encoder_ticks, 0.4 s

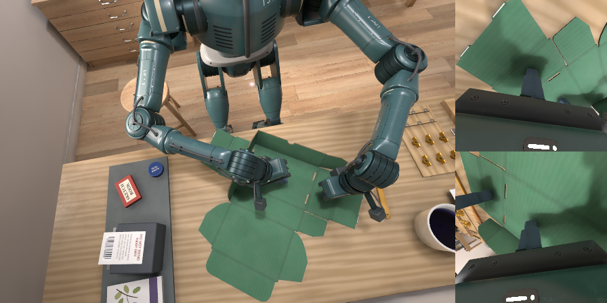R joints 69 21 -72 83 86 -67 55, 512 35 18, 4 56 -83, 2 -83 -56, 0. L joints 80 27 -79 66 -94 86 -139, 579 146 16, 1 -17 -99, 6 -98 17, 0. Torso joints 286. Base. Camera 680 -101 680, -40 -2 -91, 16 98 -9
2828,2288,1233,2991,3027,1281,2669,0,2954,2354,1152,2802,984,3025,471,0,286,0,0,2048

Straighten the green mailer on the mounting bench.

2824,2329,1215,3047,3027,1288,2692,0,2931,2432,1148,2970,982,3024,561,0,285,0,0,2048
